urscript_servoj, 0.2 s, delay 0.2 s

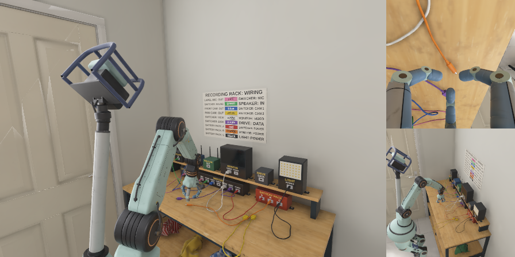R joints -23 24 102 6 45 -131, 423 227 45, -5 13 -99, -86 49 11, 34, tips 0 -25 133, 22 13 132, -22 12 133. Torso joints 233. Base. Camera -325 -543 628, 72 68 -15, 68 -73 -5
servoj([-0.4070, 0.4181, 1.7760, 0.1064, 0.7895, -2.2930])
rq_move(194)
set_thumb([0.000, -0.025, 0.133])
set_index([0.022, 0.013, 0.132])
set_middle([-0.022, 0.012, 0.133])
set_torso([0.233])
set_base([0.000, 0.000, 0.0000])

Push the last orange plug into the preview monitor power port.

servoj([-0.3865, 0.4454, 1.7657, 0.1144, 0.7742, -2.3271])
rq_move(198)
set_thumb([0.000, -0.024, 0.133])
set_index([0.021, 0.012, 0.132])
set_middle([-0.021, 0.011, 0.133])
